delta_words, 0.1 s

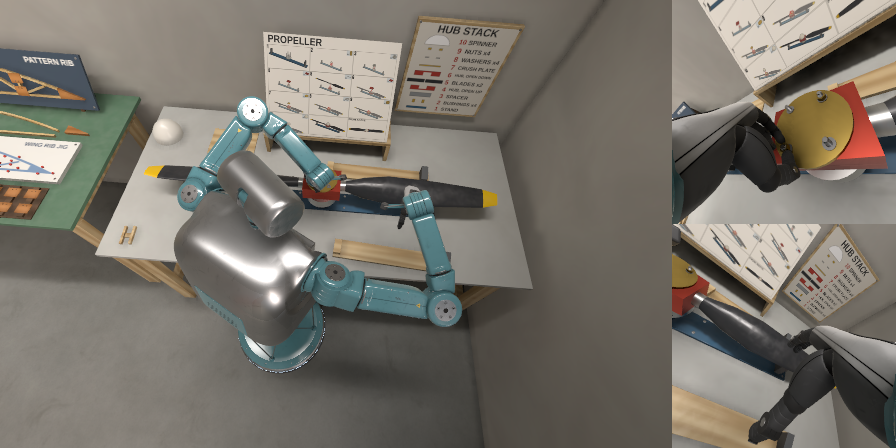R 268 906 549, 0 100 0, 31 0 95, 96, tips 15 -22 118, 21 115 118, 4 117 120. L -47 1028 721, 0 100 0, 45 0 -90, 7, tips 18 -31 106, 18 -63 107, 7 -43 74. Base. Camera 1199, 4 88 47, 100 -4 0

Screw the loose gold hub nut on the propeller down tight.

R right 0t500500500 L right 0 cw 1 close 7t500496500i501504500m500500500 B500500500
